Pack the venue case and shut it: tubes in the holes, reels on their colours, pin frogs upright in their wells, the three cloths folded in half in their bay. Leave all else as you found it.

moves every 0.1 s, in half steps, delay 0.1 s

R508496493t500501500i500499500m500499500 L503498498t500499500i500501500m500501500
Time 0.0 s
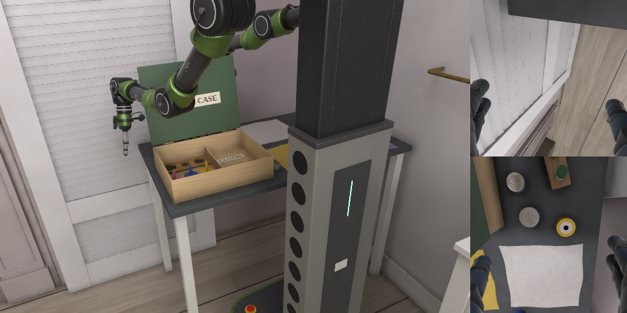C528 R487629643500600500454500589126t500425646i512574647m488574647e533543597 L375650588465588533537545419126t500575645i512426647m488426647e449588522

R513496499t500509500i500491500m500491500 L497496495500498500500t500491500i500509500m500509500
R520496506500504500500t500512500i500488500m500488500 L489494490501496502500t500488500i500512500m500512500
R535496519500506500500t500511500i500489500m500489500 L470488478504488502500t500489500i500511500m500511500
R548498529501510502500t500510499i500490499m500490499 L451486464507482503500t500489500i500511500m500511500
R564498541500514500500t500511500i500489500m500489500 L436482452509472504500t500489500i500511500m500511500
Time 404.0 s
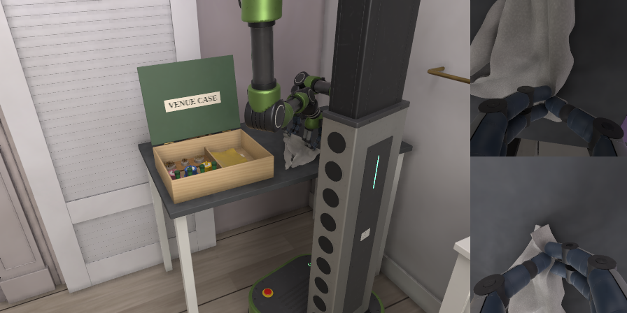C528 R557664618499600500584501554000t500494642i512504645m488507644e612594553 L577664585500600501587500550000t500505642i512495644m488493645e520595501

R499494498502502499500 L498494497
hold
hold
hold
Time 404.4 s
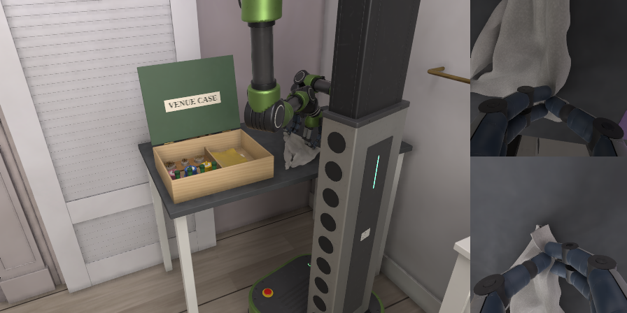C528 R557663618500600500585500553000t500494642i512504645m488507644e612594552 L576663585500600501587500550000t500505642i512495644m488493645e519595501

hold
R499492498 L501492497
R499484498500502500500 L498484497
R496468498500504500500 L494468494500502500500
R492454495500506500500 L490454492
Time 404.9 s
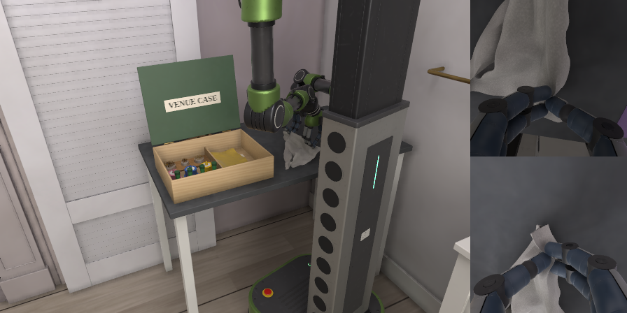C528 R557661618500600500585500553000t500494642i512504645m488507644e613594552 L576661584500600501587500550000t500505642i512495644m488493645e519595501

R487438494500508500500 L485438490500504500500
R484430493500508500500 L481428488500504500500
R481424492500508500500 L476424487500506500500
R479424492500508500500 L474426483
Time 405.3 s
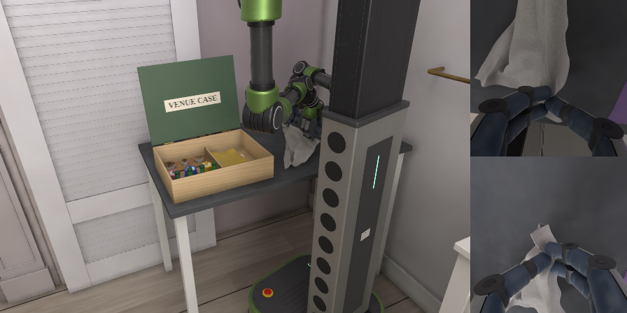C528 R555651618500600500587500549000t500494642i512504645m488507644e613594552 L573651583500600501588499548000t500505642i512495644m488493645e518595498

R476424491500508500500 L471426483500506500500
R473426490500506500500 L468428482
R469428488500506500500 L465428481498504501500
R466430486500506500500 L463430481498504501500
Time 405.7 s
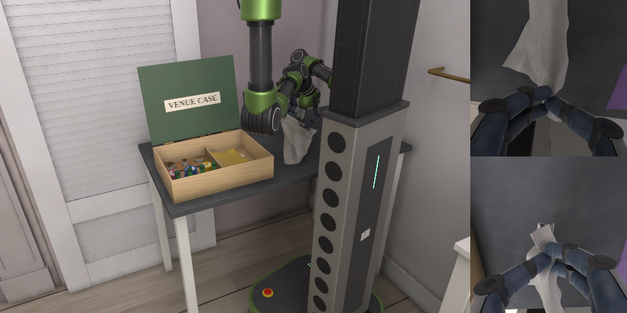C528 R551638616500600501589500545000t500494642i512504645m488507644e614594553 L568638581501600501589499545000t500505642i512495644m488493645e516595495

R461432486 L460432480498504501500
R458434485498504501500 L459436478500504500500
R458438485498504501500 L456442477500504500500
R460444484 L459448478498504501500
